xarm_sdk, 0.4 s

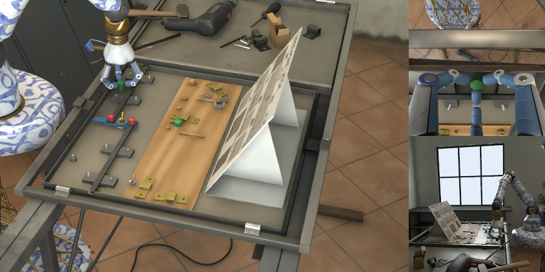R 348 220 917, 0 -1 -100, 50 87 -1, 26, tips 0 -22 131, 18 10 131, -18 10 132. Base. Camera 1014 -1362 2024, -20 77 -61, 97 26 1
arm.set_servo_cartesian([347.8, 220.1, 916.7, -179.6, 0.0, 150.0])
arm.set_gripper_position(154)
arm.move_thumb(0.0, -21.6, 131.2)
arm.move_index(17.9, 9.6, 131.4)
arm.move_middle(-18.3, 9.6, 131.9)
base.move(0.0, 0.0, 0.0)

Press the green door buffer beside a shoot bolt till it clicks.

arm.set_servo_cartesian([347.1, 219.0, 922.5, -179.6, 0.0, 150.0])
arm.set_gripper_position(173)
arm.move_thumb(0.0, -22.9, 132.2)
arm.move_index(19.4, 11.3, 131.7)
arm.move_middle(-19.7, 11.2, 132.2)
